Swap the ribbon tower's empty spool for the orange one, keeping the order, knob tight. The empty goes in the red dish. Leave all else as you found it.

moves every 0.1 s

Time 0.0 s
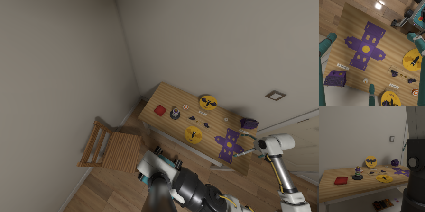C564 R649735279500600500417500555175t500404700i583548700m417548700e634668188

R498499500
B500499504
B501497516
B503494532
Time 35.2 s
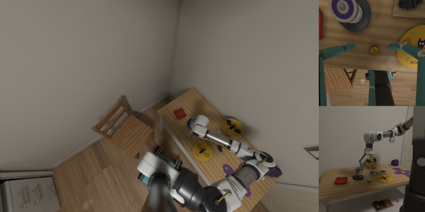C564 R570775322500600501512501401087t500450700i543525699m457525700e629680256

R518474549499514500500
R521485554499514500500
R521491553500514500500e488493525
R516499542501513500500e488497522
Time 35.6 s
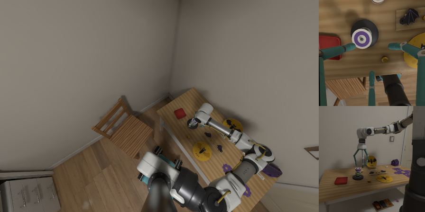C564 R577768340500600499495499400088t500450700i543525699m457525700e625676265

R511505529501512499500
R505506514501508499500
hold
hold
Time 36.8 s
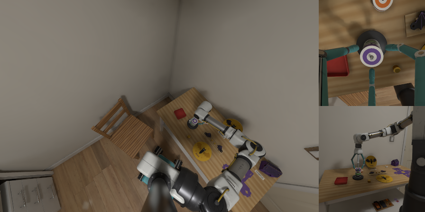C564 R581780347500600500484500401070t500459700i536521699m464521700e621682269

Rt500505500i496498500m504497500
R499499500500501500500t500505500i496498500m505497500
Rt500505500i496498500m505497500
Rt500505500i496498500m505497500
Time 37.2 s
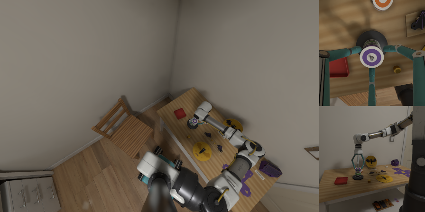C564 R581781347500600500483500401058t500466700i532518700m470517700e621682269

Rt500505500i496497500m505497500
Rt500501500i496497500m501499500
Rt500502499i499499499m502499499
Rt500506499i494497499m508495498
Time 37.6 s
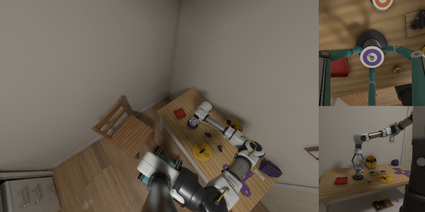C564 R581781347500600500483500401053t500468700i529517700m472517700e621682269

Rt500510498i489494498m513492497
Ri489494498m512493497
R499498499m511493497
R499491499
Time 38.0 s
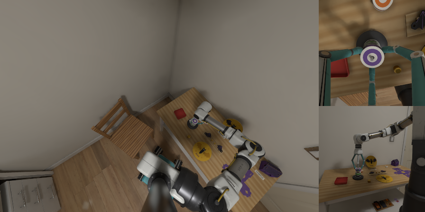C564 R581781347500600500483500401051t500469699i528516699m473516700e621682269

R499482499
R499473500
R497468499
R491473497
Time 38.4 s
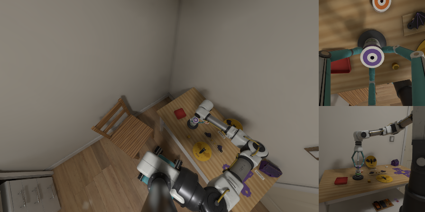C564 R581773347500600500483500402051t500469699i528516699m473516700e623679268

R482481494
R469492489
R457502485
R449511482
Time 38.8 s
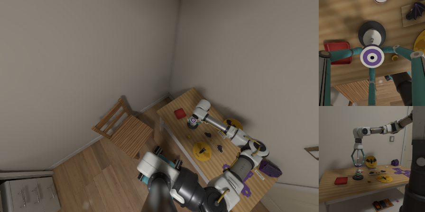C564 R571769344500600500483500402051t500469699i528516699m473516700e622678270

R445517481
R448527482e483520513
R454537483
R466547488
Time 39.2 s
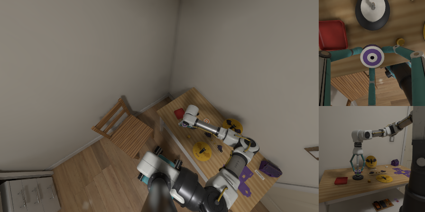C564 R553778338500600500483500401051t500469699i528516699m473516700e616685275

R478552492
R489548496
R495539498
R498526499
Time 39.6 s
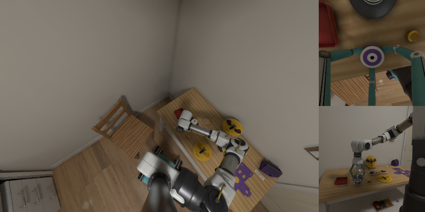C564 R548795336500600499483499401051t500469699i528516699m473516700e610695275

R499516499
R499507499
R499502500
hold
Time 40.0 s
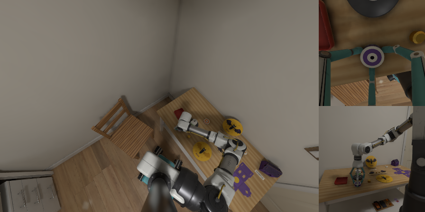C564 R548800336500600500483500401051t500469699i528516699m473516700e609698275

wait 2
R499498500t500504499i495497499m505496499
Rt500499500i500500501m500500501
R499497500i501500500m499501500
R499496500t500499500i501501500m499501500
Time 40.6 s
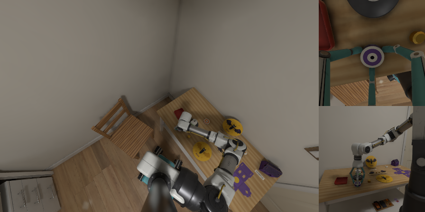C564 R548799336500600500483500401054t500468700i530517700m471517700e609698275

R499494500t500498500i502501499m498501499
R499492500t500497500
R499488500t500492500i507504500m493504500
R499484499t500487500i511506500m489506500
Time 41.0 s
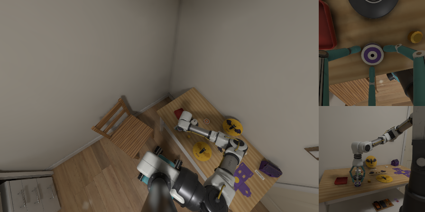C564 R548796336500600500483500401066t500461700i535520700m466520700e610696275

R499478499t500486500i511507500m488507500
R499473499500501500500i507504500
R502463501
R507455503500502500500
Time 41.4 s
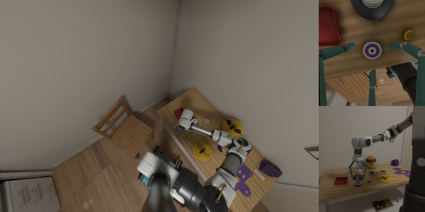C564 R549786336500600500482500402088t500449700i544525700m457525700e613692275

R518451507
R529454511499502500500
R541465515499502500500
R550476518
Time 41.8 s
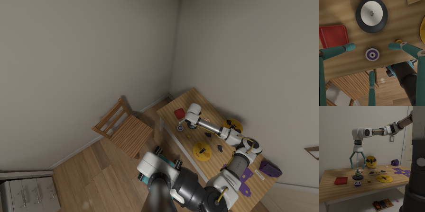C564 R560771340500600500479500402088t500449700i544525700m457525700e619682273

R554487520500502500500
R553493519500502500500
R542501515500502499500
R528506510500502499500
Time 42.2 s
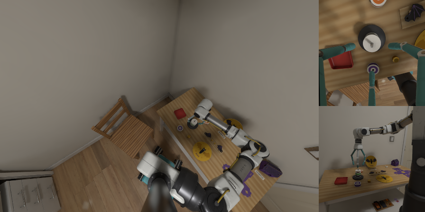C564 R578769347499600500477500403088t500449700i544525700m457525700e623678269

R513507505
hold
hold
hold
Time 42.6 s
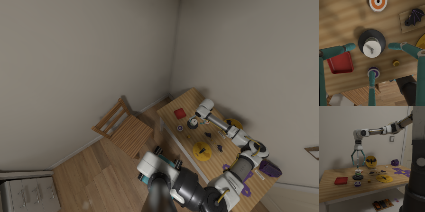C564 R581771347500600500476500403088t500449700i544525700m457525700e623679268

R498512499t500503500i498499500m502498500
R499525499t500505500i496498500m504497500
R499533499t500505500i496498500m504497500e495514500
R499532500t500505500i496498500m504498500
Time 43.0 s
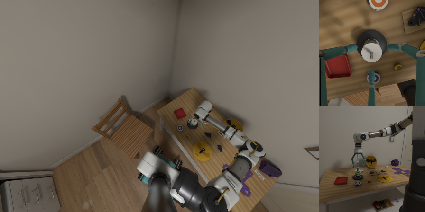C564 R581780347500600500476500403079t500455700i540523700m460523700e621682269

R498524500t500505500i496497500m504498500
R498517499t500505500i496497500m504498500
R499508499t500505500i496497500m504498500
Rt500505500i495498500m504498500
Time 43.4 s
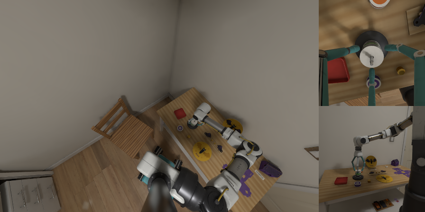C564 R581786347500600500476500403067t500461700i535520700m465520700e620685269

R499500500t500505500i495498500m504498500
Rt500505500i495498500m504497500
Rt500505500i495497500m504497500
Rt500505500i495497500m505497500
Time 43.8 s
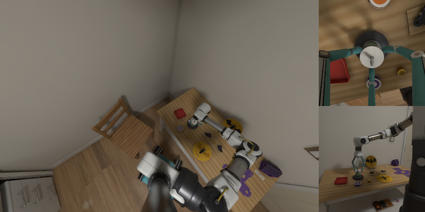C564 R581786347500600500476500403054t500468700i529517700m470517700e620686269

Rt500505500i495497500m505498500
Rt500505500i495497500m505498500
Rt500505500i495497500m505497500
Rt500501500i495497500m505497500
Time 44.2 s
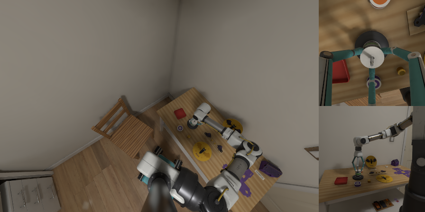C564 R581786347500600500476500403041t500473700i523513700m476514700e620686269

Rt500499500i495497500m505497500
Rt500504499i497498499m503498499
Rt500510498i493496498m507496498
Ri492495497m508496497
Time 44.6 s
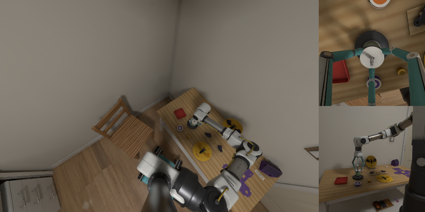C564 R581786347500600500476500403037t500474700i521512700m478512699e620686269

Rt500508498i492495497
R499498499
R499492499t500507498
R499485499
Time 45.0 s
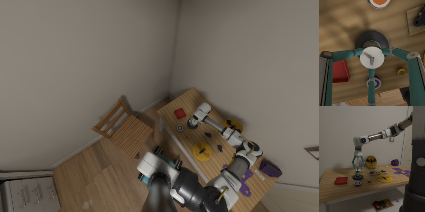C564 R581785347500600500476500403036t500475699i520512699m479511699e620685269

R499473500
R498465500
R498463499
R497468500
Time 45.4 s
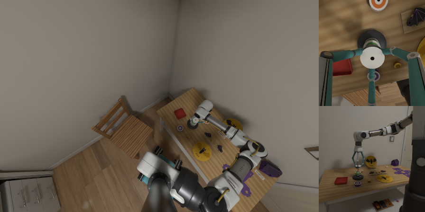C564 R581773347500600500476500403036t500475699i520512699m479512699e622680268

R493475505t500506499i494495499m505497499
R487483511t500505499i496496499m503498499
R477493519
R469502526
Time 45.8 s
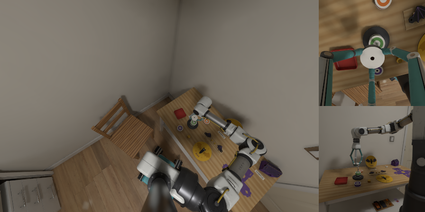C564 R575768352500600500476500403036t500475699i521512699m479512699e620678272

R462509532e469506535
R458513536
R457518537
R458522536
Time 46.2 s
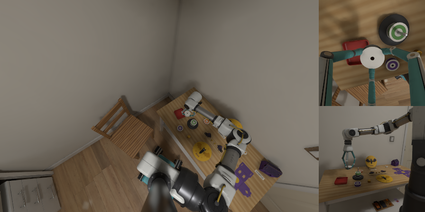C564 R561774365500600499476499403036t500475699i520512699m479512699e607681286

R464530531
R471535524
R481535515
R490528507t500506499i495494499m506497499
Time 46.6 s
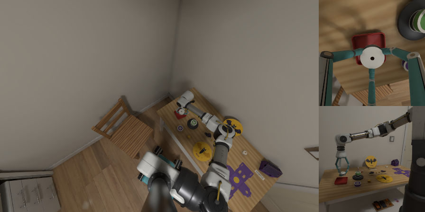C564 R553786373500600499476499403036t500475699i521512699m479512699e593688294

R497516502t500505499i496495499m504498500
R499507500
hold
Ri495496499m504497499
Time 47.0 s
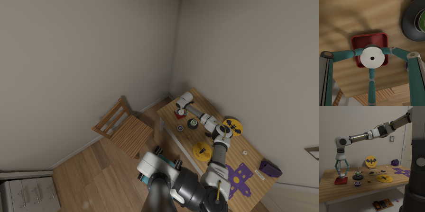C564 R552789373500600500476500403037t500475699i521512699m479512699e591690294

hold
R499500500
R499507502
R499515504
R499521504
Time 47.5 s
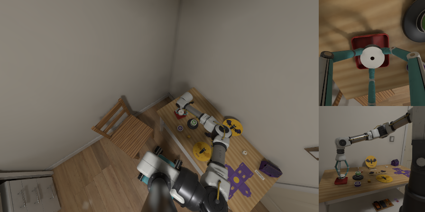C564 R552792374500600500476500403037t500475699i521512699m479512699e589692294

R499520503
R499516501
R499511499
R499506499
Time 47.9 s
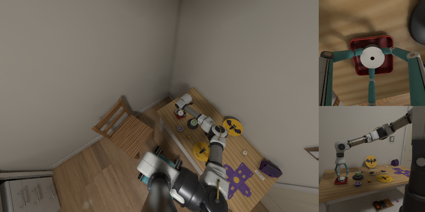C564 R552799375500600500476500403037t500475699i521512699m479512699e586695295

hold
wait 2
Rt500502499i497498499m502499499
Rt500499500i500500501m500500501
R499499500500501500500i501501500m499501500
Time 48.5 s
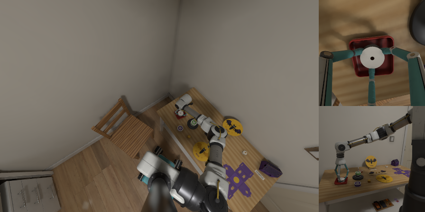C564 R553799375500600500476500403038t500474699i522512699m478512700e586695294

Rt500499500i501501500m499501500
R498499500500502500500t500498500i502501499m498501499
Rt500497500i502501500m497501500
R499498499500500500500t500492500i508504500m492504500
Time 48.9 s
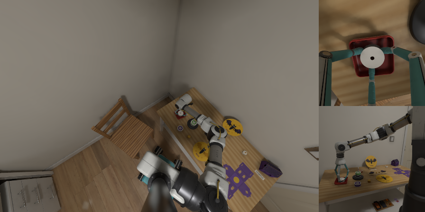C564 R552799375500600500474500403043t500471699i524513699m476514699e586695294

R499497499500498500500i508505500m493505500
R499494499t500495500e502494502
R499491500m498501500
R499486500
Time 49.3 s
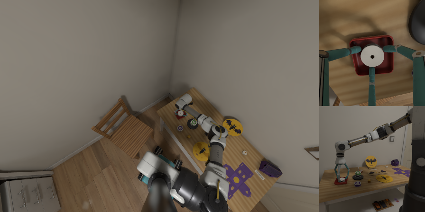C564 R553798375500600500476500403060t500464699i532518699m469518699e587694295

R499483499
R499477499500502500500
R500471499500505500500
R501461499500507500500
